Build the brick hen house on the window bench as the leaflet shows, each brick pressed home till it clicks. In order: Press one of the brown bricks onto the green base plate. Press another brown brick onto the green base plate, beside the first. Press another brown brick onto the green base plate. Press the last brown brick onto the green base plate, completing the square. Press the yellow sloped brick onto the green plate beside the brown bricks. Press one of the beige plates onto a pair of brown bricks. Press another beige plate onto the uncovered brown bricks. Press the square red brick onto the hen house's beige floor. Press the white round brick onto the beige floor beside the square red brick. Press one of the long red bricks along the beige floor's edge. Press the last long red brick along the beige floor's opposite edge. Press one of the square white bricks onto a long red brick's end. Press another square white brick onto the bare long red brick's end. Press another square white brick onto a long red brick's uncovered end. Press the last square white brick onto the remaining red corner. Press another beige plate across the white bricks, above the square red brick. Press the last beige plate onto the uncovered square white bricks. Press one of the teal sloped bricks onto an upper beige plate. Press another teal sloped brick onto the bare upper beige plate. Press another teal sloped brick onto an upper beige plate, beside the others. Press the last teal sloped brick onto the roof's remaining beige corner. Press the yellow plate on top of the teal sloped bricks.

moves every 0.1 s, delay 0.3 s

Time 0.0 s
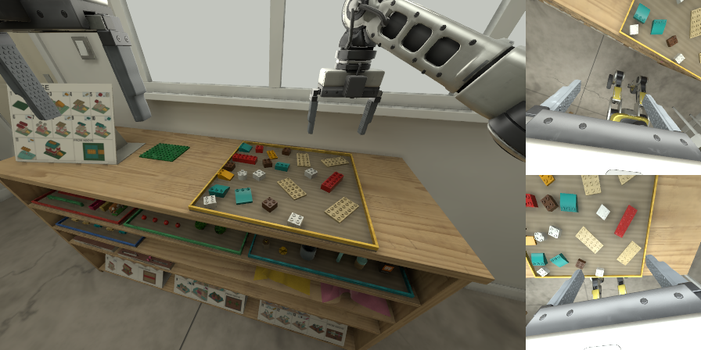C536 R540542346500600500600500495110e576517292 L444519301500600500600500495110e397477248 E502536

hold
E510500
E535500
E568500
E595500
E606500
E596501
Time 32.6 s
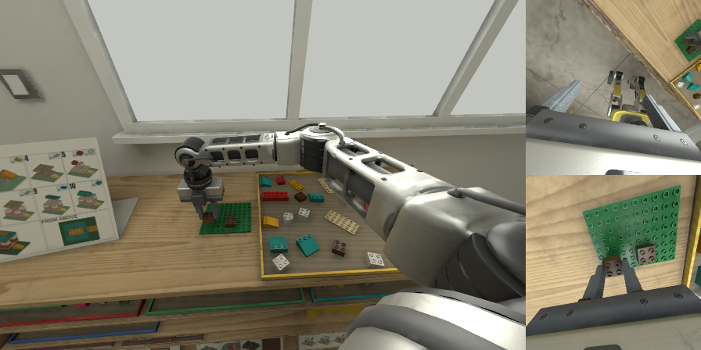C535 R455606338500600500600500505031e525543329 L408519257500600500584500554110e401477186 E467535

R499502501
hold
R499501500
R500501498
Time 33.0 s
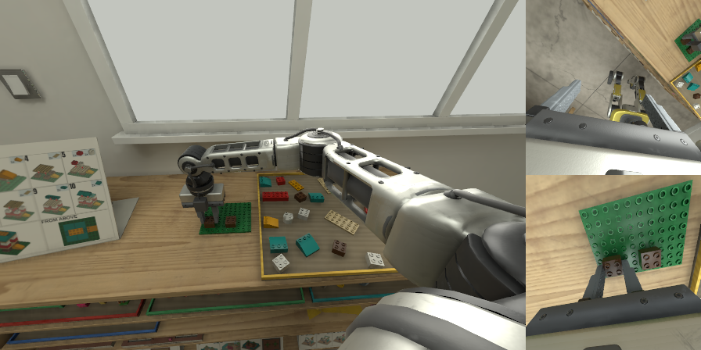C535 R454610339500600500600500506031e525545329 L408519257500600500584500554110e401477186 E467535

R501501498
R503501499
R503501501
R501501503
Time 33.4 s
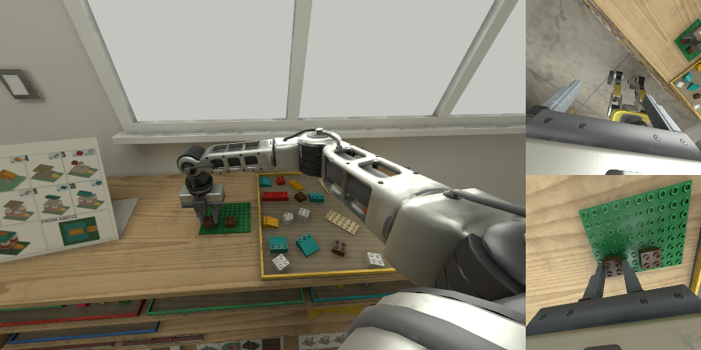C535 R454610338500600500600500506031e525545329 L408519257500600500584500554110e401477186 E467535

R499501503
R498502501
R498504499
R499507499
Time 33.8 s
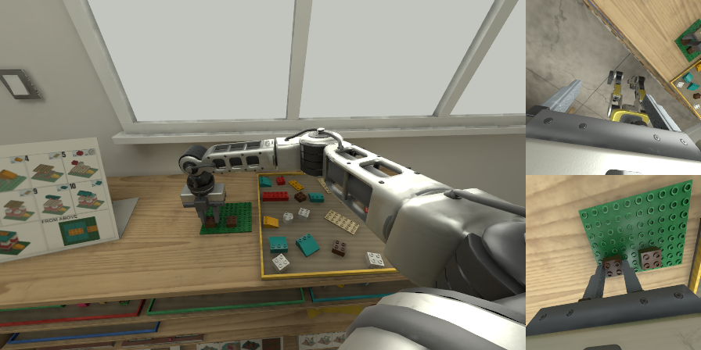C535 R455610339500600500600500506031e526545329 L408519257500600500584500554110e401477186 E467535

R500510499
R500512499
R500510499
hold
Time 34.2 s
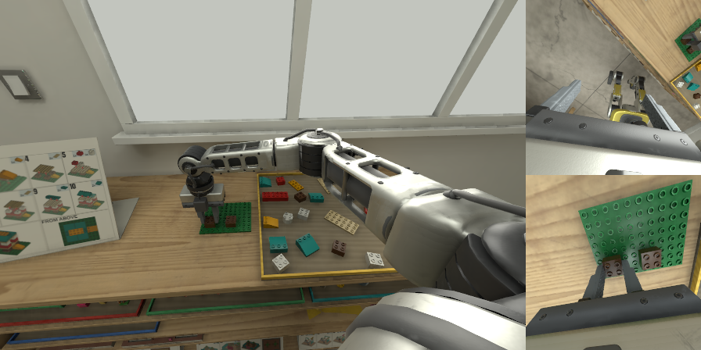C535 R455611339500600501600500505031e525545329 L408519257500600500584500554110e401477187 E467535

hold
R500506499
R500502499
R500499499
R500497499
hold
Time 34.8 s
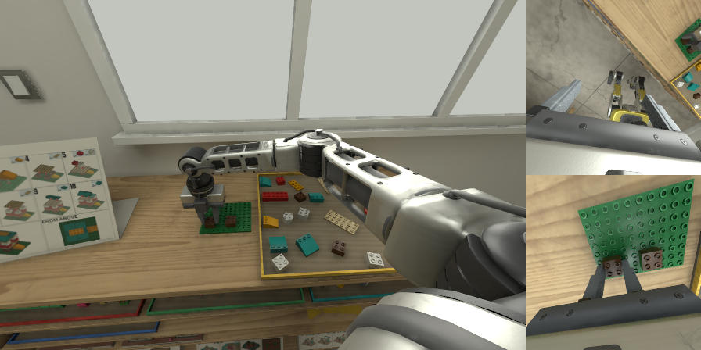C535 R455611339500600501600500505031e525545329 L408519257500600500584500554110e401477186 E467535

R499497500
hold
hold
R500502500
